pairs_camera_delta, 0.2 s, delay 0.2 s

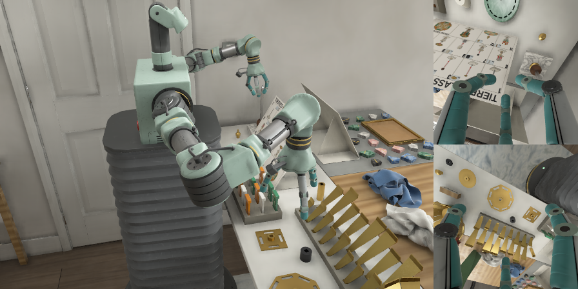R 202 131 982, 3 87 49, -14 -48 87, 142, tips 0 -82 147, 71 41 147, -71 41 147. L 207 -256 1848, 19 91 36, -78 -8 62, 40, tips 0 28 146, 24 -14 146, -24 -14 146. Base. Camera 969, -3 -87 -49

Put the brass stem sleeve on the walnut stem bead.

R: position x=+0 y=+1 z=+0 rotation rx=+0.1 ry=+0.0 rz=-0.1 | L: position x=+68 y=-19 z=-44 rotation rx=+2.9 ry=+7.5 rz=+7.6 grip=+1 thumb thumb_x=+0 thumb_y=+0 thumb_z=+0 index index_x=+0 index_y=+0 index_z=+0 middle middle_x=+0 middle_y=+0 middle_z=+0 | base forward=+0 left=+0 turn_left=+0.0
